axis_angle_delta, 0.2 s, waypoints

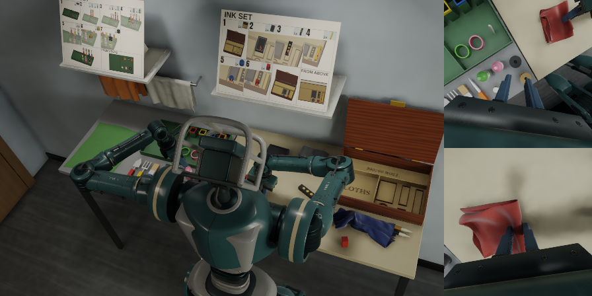R 376 52 15, 1 13 -99, -14 -98 -13, 21. L 316 347 181, 14 -22 -97, -71 -71 6, 28. Base. Camera -568 -419 1512, 56 36 -75, 39 -91 -15

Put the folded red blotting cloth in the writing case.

right position: 0.0 0.3 -0.1; rotation: 1.00 0.07 0.06 0.2; gripper: 1.3
left position: 0.0 0.0 0.0; rotation: 0.93 -0.06 -0.36 0.6
base: 0.0 0.0 0.0
